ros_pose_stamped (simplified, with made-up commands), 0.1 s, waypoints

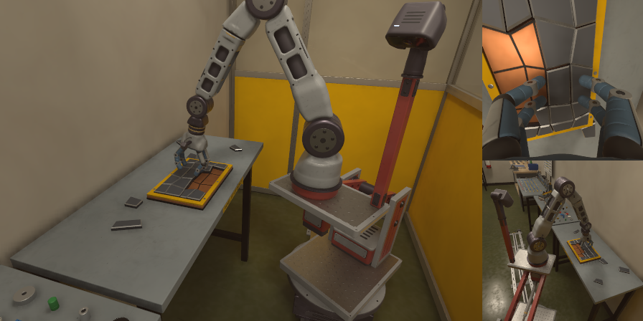R 572 -372 56, 12 -16 -98, 50 -84 20, 51, tips 19 -34 146, 18 33 146, -18 33 146, -18 -36 147. Base. Camera 1051 477 546, -59 -68 -43, -76 65 2
pose: {position: {x: 0.5721, y: -0.3723, z: 0.0560}, orientation: {x: 0.958, y: 0.267, z: 0.037, w: 0.094}}
gripper: {position: 0.0510}
thumb: {thumb_x: 0.0188, thumb_y: -0.0337, thumb_z: 0.1461}
index: {index_x: 0.0184, index_y: 0.0333, index_z: 0.1460}
middle: {middle_x: -0.0184, middle_y: 0.0333, middle_z: 0.1458}
ring: {ring_x: -0.0184, ring_y: -0.0363, ring_z: 0.1466}
base: {forward: 0.0000, left: 0.0000, turn_left: 0.000}

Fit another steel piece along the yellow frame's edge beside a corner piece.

pose: {position: {x: 0.6702, y: -0.3647, z: 0.0651}, orientation: {x: 0.985, y: 0.164, z: 0.018, w: 0.057}}
gripper: {position: 0.0527}
thumb: {thumb_x: 0.0188, thumb_y: -0.0346, thumb_z: 0.1462}
index: {index_x: 0.0184, index_y: 0.0353, index_z: 0.1470}
middle: {middle_x: -0.0184, middle_y: 0.0344, middle_z: 0.1458}
ring: {ring_x: -0.0184, ring_y: -0.0344, ring_z: 0.1465}
base: {forward: 0.0000, left: 0.0001, turn_left: 0.000}
